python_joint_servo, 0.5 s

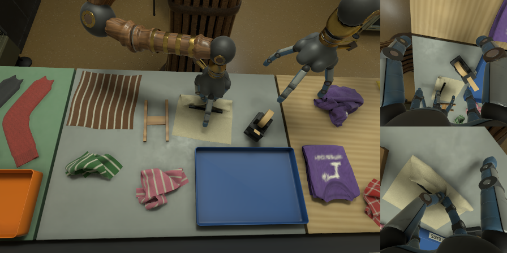R joints 40 39 -105 112 36 -98 -8, 457 6 46, 2 0 -100, 13 99 0, 0, tips 0 -11 181, 124 0 174, 1 8 181, -119 0 176. L joints 77 71 -108 135 64 -92 -64, 450 298 209, 0 0 -100, 58 82 0, 195, tips 0 110 179, 110 0 179, 0 -110 179, -110 0 179. Torso joints 479. Base. Camera 890 -125 800, -37 7 -93, 1 100 7
right.servo_j([0.703, 0.679, -1.825, 1.958, 0.637, -1.712, -0.135])
right.gripper.move(0.000)
right.move_thumb(0.000, -0.011, 0.181)
right.move_index(0.124, 0.000, 0.174)
right.move_middle(0.001, 0.008, 0.181)
right.move_ring(-0.119, 0.000, 0.176)
left.servo_j([1.341, 1.241, -1.879, 2.363, 1.120, -1.600, -1.118])
left.gripper.move(0.195)
left.move_thumb(0.000, 0.110, 0.179)
left.move_index(0.110, 0.000, 0.179)
left.move_middle(0.000, -0.110, 0.179)
left.move_ring(-0.110, 0.000, 0.179)
torso.move(0.479)
base.move(0.000, 0.000, 0.000)

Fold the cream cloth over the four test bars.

right.servo_j([0.718, 0.676, -1.867, 2.031, 0.589, -1.745, -0.082])
right.move_thumb(0.000, 0.006, 0.172)
right.move_index(0.129, 0.000, 0.171)
right.move_middle(0.000, -0.014, 0.167)
right.move_ring(-0.115, 0.000, 0.177)
left.move_thumb(0.000, 0.109, 0.179)
left.move_index(0.110, 0.000, 0.178)
left.move_ring(-0.110, 0.000, 0.178)
